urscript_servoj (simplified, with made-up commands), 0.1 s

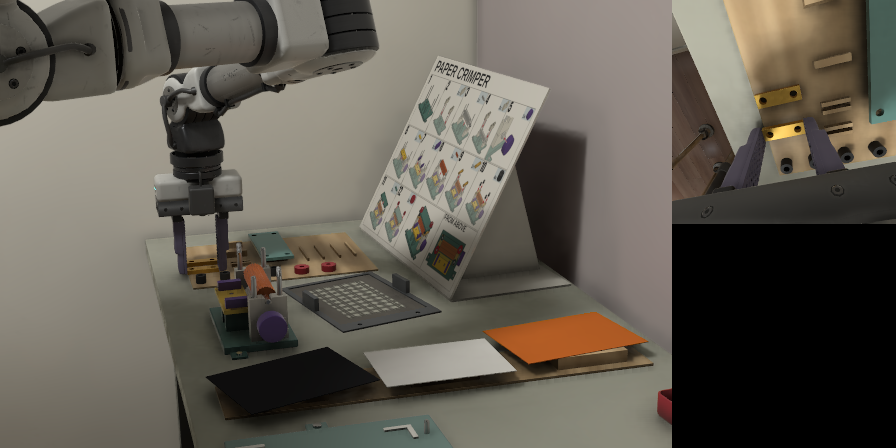R joints -25 91 -109 96 -90 71 24, 406 493 741, -1 0 -100, 99 11 -1, 42. Torso joints 604. Base. Camera 429 -958 1191, 10 96 -27, 99 -12 -3
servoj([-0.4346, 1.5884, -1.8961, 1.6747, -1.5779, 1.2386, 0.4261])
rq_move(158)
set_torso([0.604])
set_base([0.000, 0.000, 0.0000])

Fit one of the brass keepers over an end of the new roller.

servoj([-0.4195, 1.6323, -1.8549, 1.7018, -1.5366, 1.2740, 0.4262])
rq_move(171)
